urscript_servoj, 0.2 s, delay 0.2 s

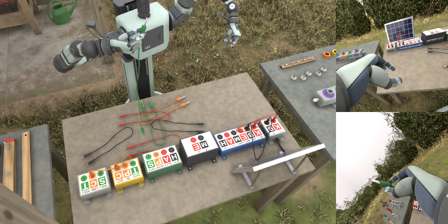R joints 126 73 101 97 21 -28 35, 461 -233 663, -1 96 29, 100 1 0, 3, tips 13 28 105, 13 52 106, 6 37 53, -8 36 47. L joints 169 20 -68 127 -56 -24 -23, 346 374 252, 6 -54 -84, -99 -12 0, 14, tips 13 -20 104, 13 -58 105, 6 -37 62, -9 -34 55. Torso joints 713. Base. Camera 1144 -575 1238, -49 32 -81, 56 83 0
servoj([2.1981, 1.2808, 1.7622, 1.6919, 0.3619, -0.4873, 0.6064]) # right
rq_move(244) # right
set_thumb([0.013, 0.028, 0.105]) # right
set_index([0.013, 0.052, 0.106]) # right
set_middle([0.006, 0.037, 0.053]) # right
set_ring([-0.008, 0.036, 0.047]) # right
servoj([2.9580, 0.3516, -1.1781, 2.2178, -0.9848, -0.4232, -0.3995]) # left
rq_move(209) # left
set_thumb([0.013, -0.020, 0.104]) # left
set_index([0.013, -0.058, 0.105]) # left
set_middle([0.006, -0.037, 0.062]) # left
set_ring([-0.009, -0.034, 0.055]) # left
set_torso([0.713])
set_base([0.000, 0.000, 0.0000])

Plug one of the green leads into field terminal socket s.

rq_move(255) # right
set_thumb([0.014, 0.041, 0.101]) # right
set_index([0.015, 0.038, 0.102]) # right
rq_move(211) # left
set_thumb([0.013, -0.021, 0.104]) # left
set_middle([0.005, -0.037, 0.062]) # left
set_base([0.000, 0.000, 0.0002])
